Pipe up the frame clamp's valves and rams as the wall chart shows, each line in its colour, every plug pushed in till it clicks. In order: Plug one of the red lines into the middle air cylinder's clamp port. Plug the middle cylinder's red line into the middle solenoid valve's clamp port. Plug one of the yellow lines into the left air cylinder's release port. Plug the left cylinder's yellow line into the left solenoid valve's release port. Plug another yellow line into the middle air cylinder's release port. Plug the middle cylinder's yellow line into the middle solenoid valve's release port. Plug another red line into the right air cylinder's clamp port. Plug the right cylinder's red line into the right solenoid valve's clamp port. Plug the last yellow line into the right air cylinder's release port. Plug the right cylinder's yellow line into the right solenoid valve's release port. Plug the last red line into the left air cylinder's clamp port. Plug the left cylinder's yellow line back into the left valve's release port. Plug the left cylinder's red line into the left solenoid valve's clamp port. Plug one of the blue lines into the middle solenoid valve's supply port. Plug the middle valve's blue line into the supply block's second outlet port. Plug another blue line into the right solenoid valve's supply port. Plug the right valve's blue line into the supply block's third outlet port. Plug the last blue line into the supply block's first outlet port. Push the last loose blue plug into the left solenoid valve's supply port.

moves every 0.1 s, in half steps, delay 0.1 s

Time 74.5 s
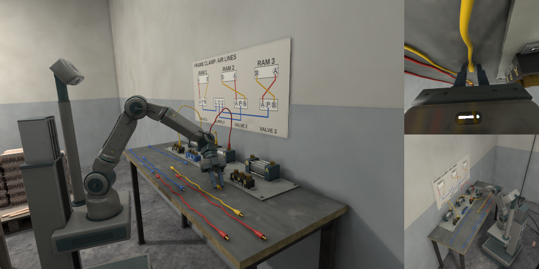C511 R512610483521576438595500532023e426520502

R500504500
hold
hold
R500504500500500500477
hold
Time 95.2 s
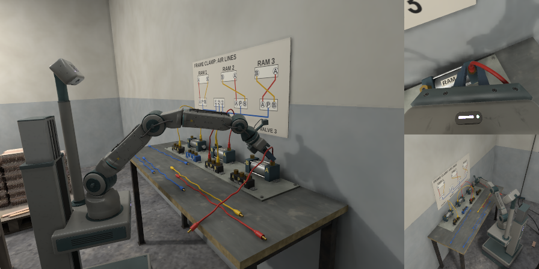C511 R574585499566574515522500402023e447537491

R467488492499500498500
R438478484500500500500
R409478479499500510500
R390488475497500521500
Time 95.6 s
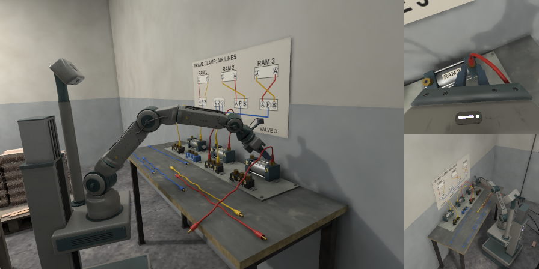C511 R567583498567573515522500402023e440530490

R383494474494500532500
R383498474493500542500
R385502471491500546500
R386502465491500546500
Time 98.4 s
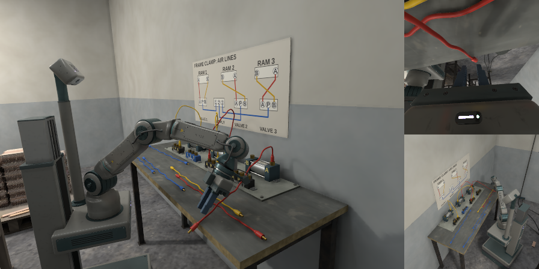C511 R493602421449584481537501407023e444540470

R487514491503464493500
R489514490501468494500
R487518491500478496500
R485522491499486498500
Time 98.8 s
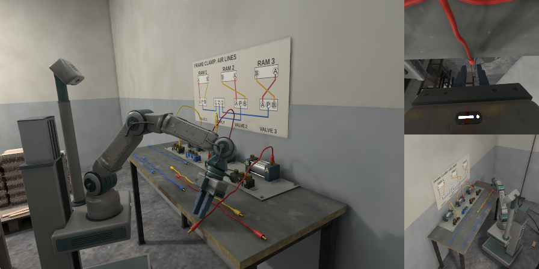C511 R491605419459586471560501420023e437532472

R489522493
R492520495500498500500
R495516496
R498510497
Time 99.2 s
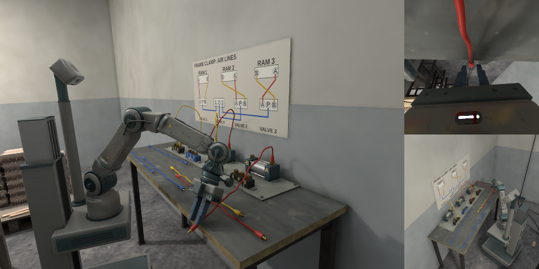C511 R488609417462587468565500424023e435530472

hold
R500502500
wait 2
R500502500
R500506500
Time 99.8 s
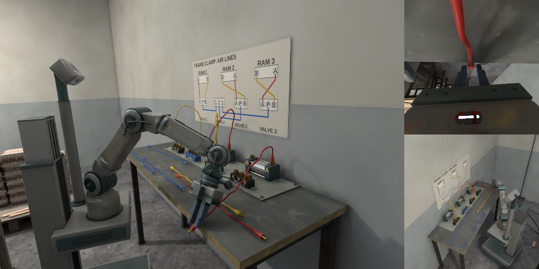C511 R488611417462587468565500424023e435531472

R500508500
R500508500
R500508500
R500508500
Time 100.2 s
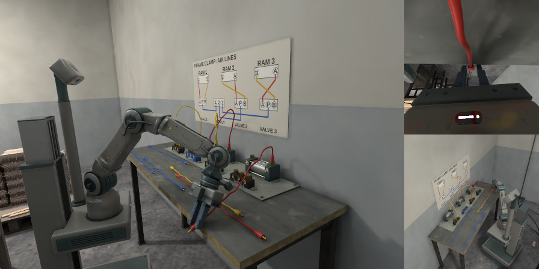C511 R488612417462587468565500424023e436531472

hold
hold
hold
R500500500500500500477
hold
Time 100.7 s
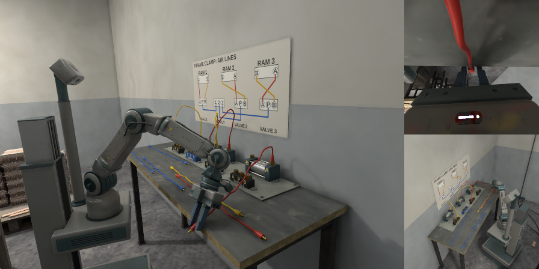C511 R488613417462587468565500424023e436531472

hold
hold
hold
hold
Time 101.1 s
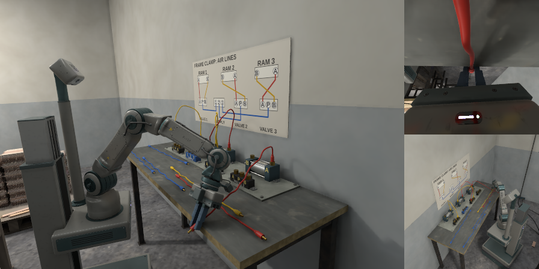C511 R488614417462587468565500424013e436531472

R500472514501500497500
R500446533502500496500
R502430560508500486500
R506432577516502476500
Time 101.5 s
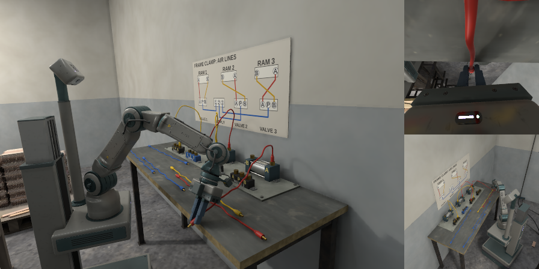C511 R488608420463587468565500424013e433528474

R504434589520504468500
R506442596523506465500
R506446600523506465500
R508448603523504465500
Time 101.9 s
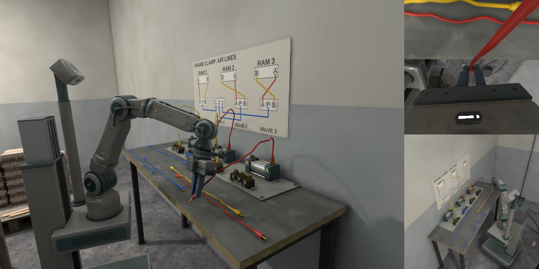C511 R489594439483597481563496422013e419517481

R515452606525504465500
R523456604525504465500
R536464603525504465500
R550470603525504465500
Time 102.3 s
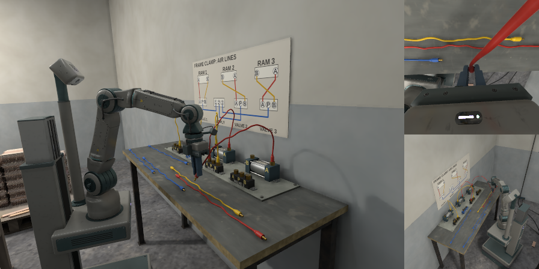C511 R492584461508600498559494419013e404510488

R568482597526504467500
R580492587526504467500
R592504575528504466500
R596510567528504466500
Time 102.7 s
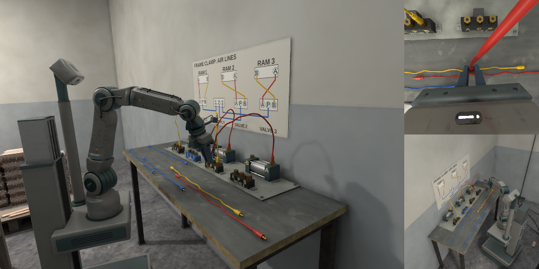C511 R505579482532593516555495416013e401509490

R596514560526504470500
R589514553522504475500
R573514542513502483500
R556512529506500491500
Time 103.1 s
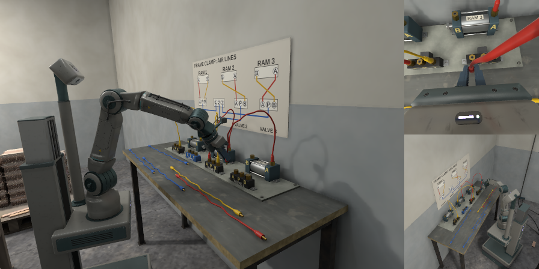C511 R525581495552580531551500414013e410512488

R531506516502500496500e523512488
R510504505
hold
hold
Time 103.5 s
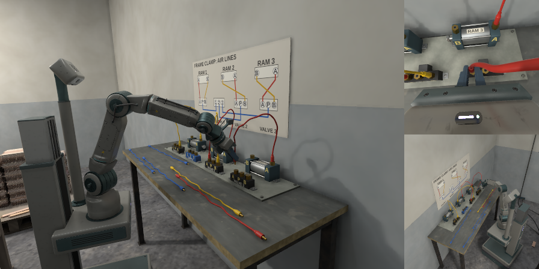C511 R532583499555577533551500414013e415515486

hold
hold
hold
hold
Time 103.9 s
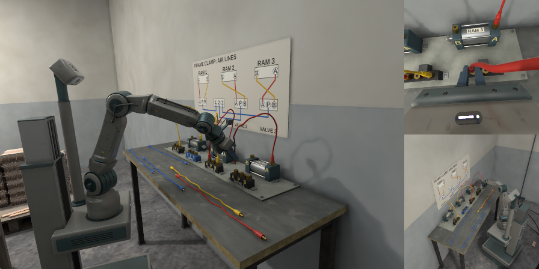C511 R532583500555577533551500414013e415515486

hold
R503512498
R505526497
R503528498
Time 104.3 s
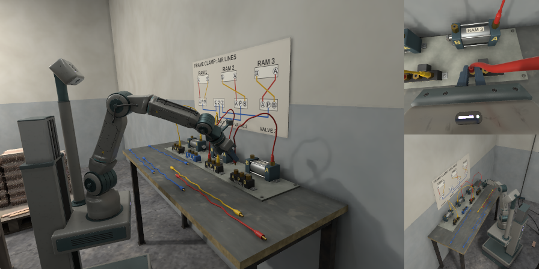C511 R533585499555577533551500414013e415515486

R500522500
R500518500
R502514499
R502510499
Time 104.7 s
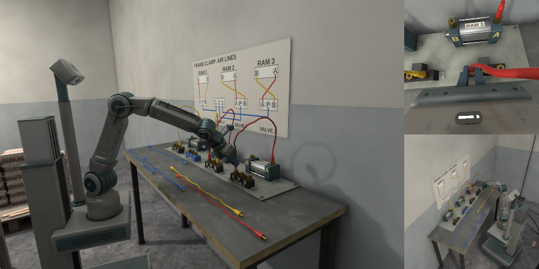C511 R533590499555577533551500414013e417516485

R500508500
hold
hold
hold
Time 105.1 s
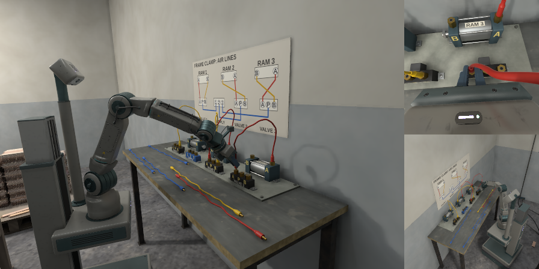C511 R533591500555576533551500414013e418516484

hold
R499504498
R499510498
R499518498
R499522498
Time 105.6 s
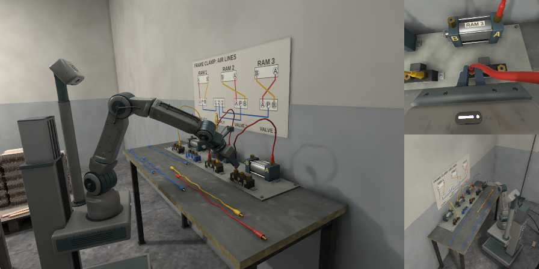C511 R533591500556576533551500414013e418516484

R498522497
R499524498
hold
R499510498
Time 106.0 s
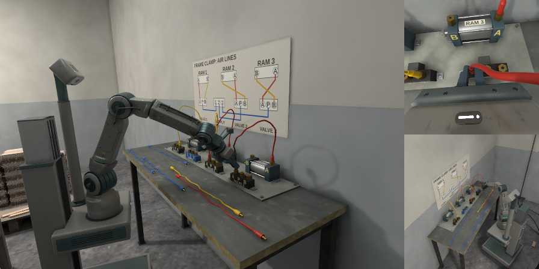C511 R533593500556575534551500414013e418517484

R498502497
R498496497
R498492497
R498490497
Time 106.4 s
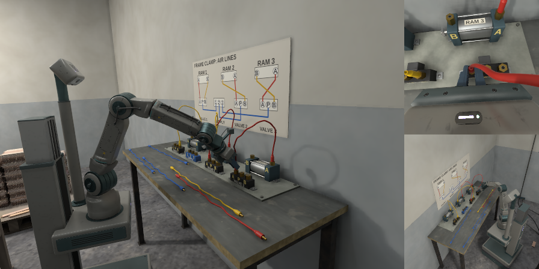C511 R533593500555576533551500414013e418517484

hold
hold
R497498499500500500500
hold
hold
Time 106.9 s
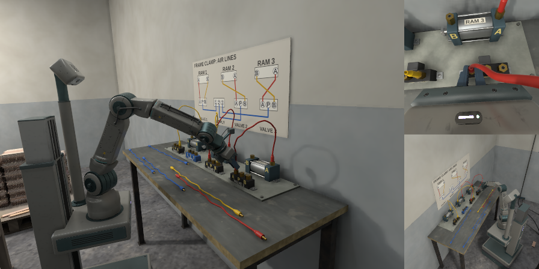C511 R533593500555577533551501414013e418517484

R499498498
R500500500
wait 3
R500500500500500500510
hold
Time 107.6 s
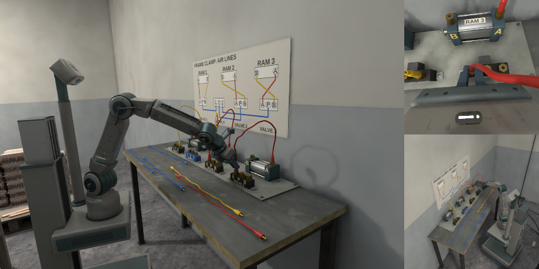C511 R533593500555577533551501414013e419517484

hold
hold
R493494497
R473478484499500498500
R454460472496498498500
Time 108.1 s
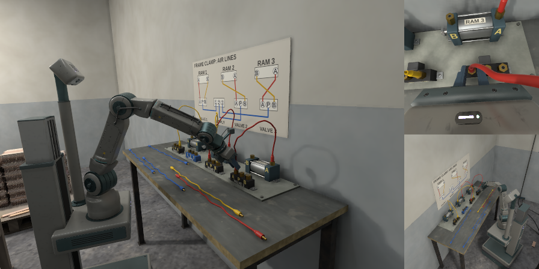C511 R533593500555577533551501414023e418517484

R452450469482492494500
R460452471468484494500
R473462468458478493500
R480476461456478494500
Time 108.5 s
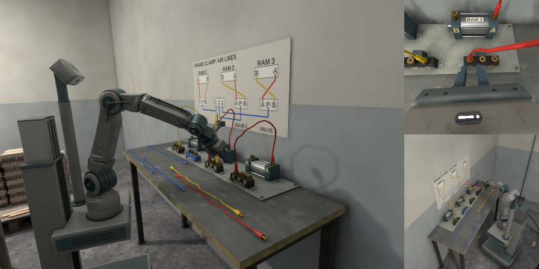C511 R524583493556578527556488418023e407511487

R487488456455476495500
R489494453454476498500
R491498449455476500500
R494502449453476501500
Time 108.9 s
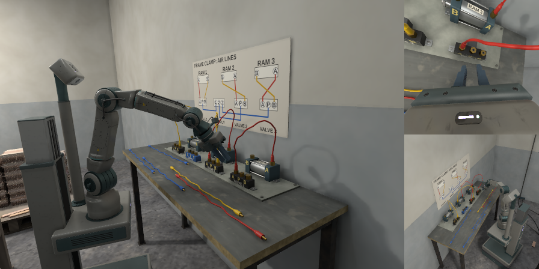C511 R520580484556583510568461438023e403510490

R494504449454476503500
R494506449455476507500
R494508449455476507500
R497510450456476509500
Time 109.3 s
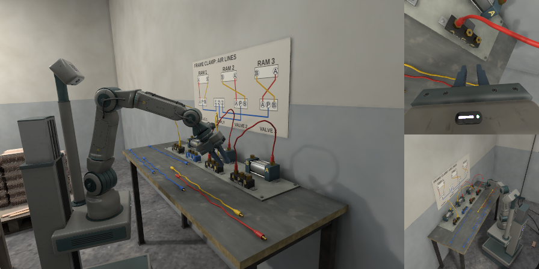C511 R519581473554584491578447468023e403510490

R495510451457476510500
R497512450456476513500
R495514451456476516500
R496518453457478518500
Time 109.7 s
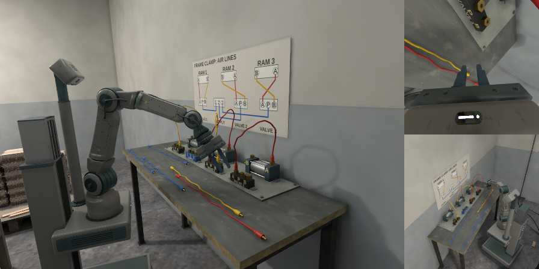C511 R518583462551582474585448501023e405510490

R495520454458478519500
R495522458459478521500
R496526460460480523500
R496528463461480524500
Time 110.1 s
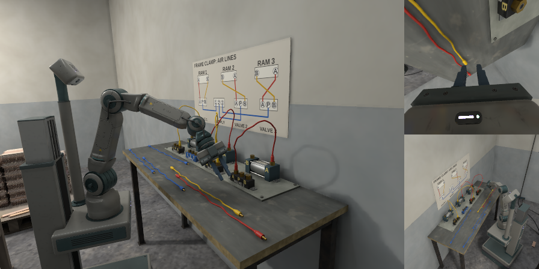C511 R517587452545578456589466531023e409512490

R496530467464482525500
R496530472469484522500
R498536478477488517500
R497534480486494511500
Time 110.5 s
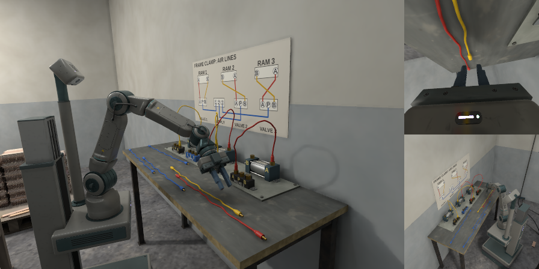C511 R517594445539572442587492549023e415514491

R498522489493498507500
hold
hold
hold
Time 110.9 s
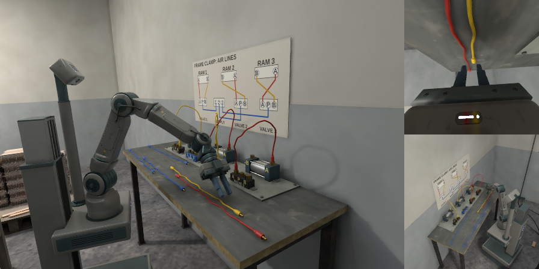C511 R516599443537570439585501552023e418516491

R512508485
R523518469
R531528459
R531528459
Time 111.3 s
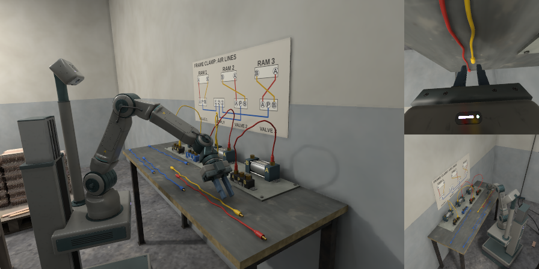C511 R519601440537570439586501552023e421517490

R525528465
R519528474
R512524485
R506520491
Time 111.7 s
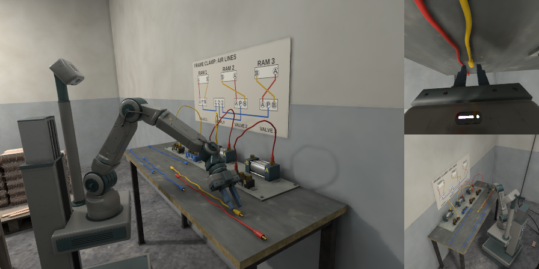C511 R525607432537570439586501552023e428522486

R502512496
R500510500
R500506500
hold
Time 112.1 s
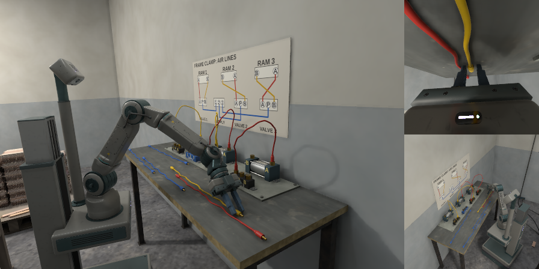C511 R525610431537570439586500552023e430523486

R500504500500500500500
hold
hold
R500504500501500502477
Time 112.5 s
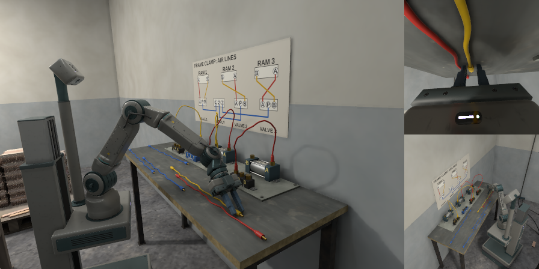C511 R525610431537569438586500552023e430523486

hold
hold
hold
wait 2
R495480515502502499500
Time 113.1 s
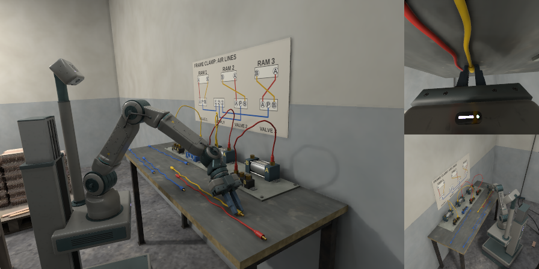C511 R526610431537570439585500552014e430523486

R491456534503502498500
R490438556511506488500
R491440569521514480500
R491448572527518476500
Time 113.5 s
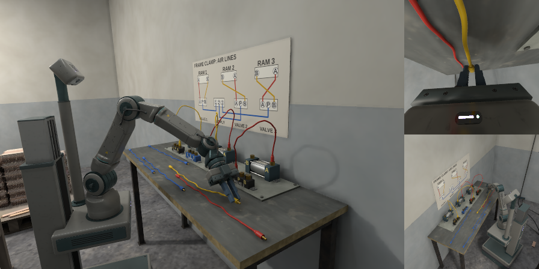C511 R524600440539571442587492548014e425519488

R491458572532520473500
R490464570535520473500
R492464574533520474500
R490466575535522476500
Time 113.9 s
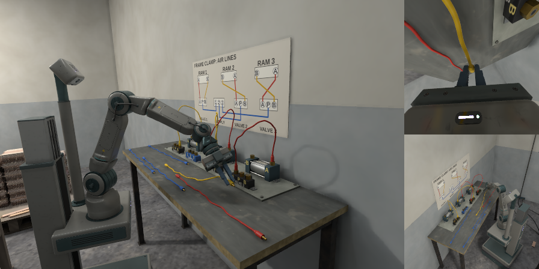C511 R522591455546575453589465530014e415514492

R490468575536522478500
R490468575537522479500
R491468576537522479500
R490468575538522481500
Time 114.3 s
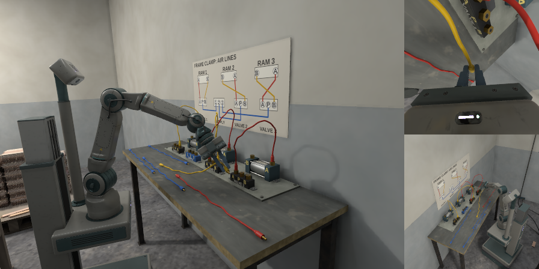C511 R520584472552578465584446503014e406511495

R490468575539522483500
R490468575540522485500
R491468576541522486500
R497468578539522487500
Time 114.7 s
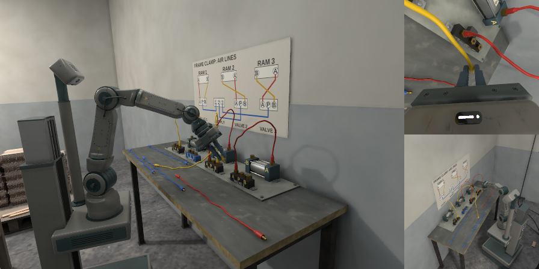C511 R517577488557579479574439472014e399509497

R507472578540522489500
R517476577541522491500
R530482574541522491500
R542488568541522493500
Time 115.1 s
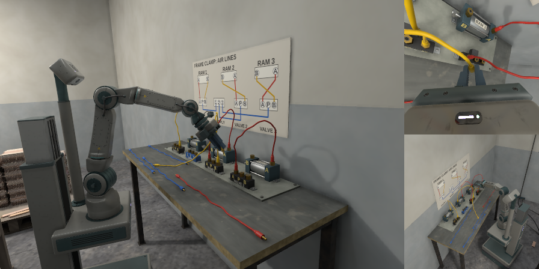C511 R519571505561579493562447443014e397508498

R554494560542522495500
R564502550542522495500
R568506545543522497500
R571510538544522498500
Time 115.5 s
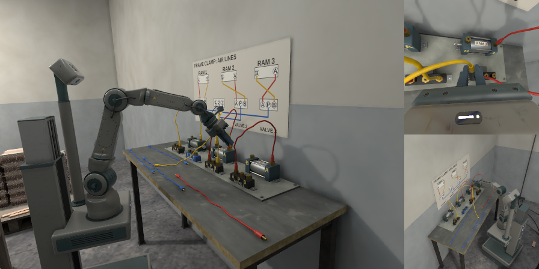C511 R531570517563577506549467419014e407511499

R574512532542522500500
R577514529538518500500
R575514529532514501500e572538490
R564512523522510501500e562536494
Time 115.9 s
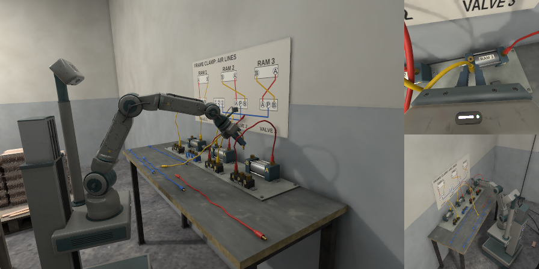C511 R548573524564574519536493407014e421517498

R551508518
R529504512503502498500
hold
R499500498
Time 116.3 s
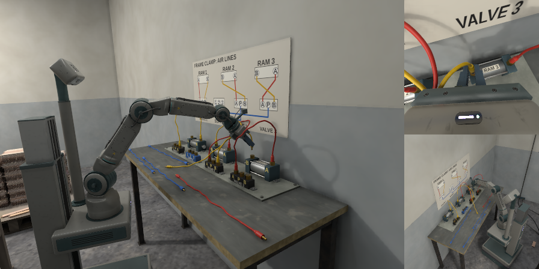C511 R557575528565572522532500405014e432523498

hold
hold
hold
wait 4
R500514500
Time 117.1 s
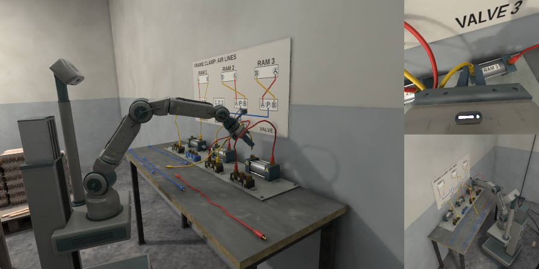C511 R557575528565572522532500405014e432523498

R502528499
R502530499
R500524500
R501516502
